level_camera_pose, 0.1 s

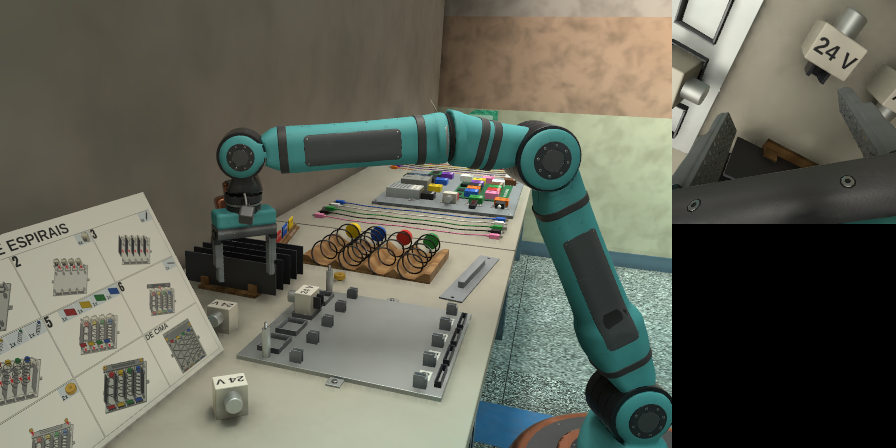R -161 400 1061, 1 100 0, -91 1 -42, 87. Base. Camera 1348, 1 27 96, 100 -2 0
R460600515501600500409501458087 B500500500

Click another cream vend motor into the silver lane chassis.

R443601513500600500438500422087
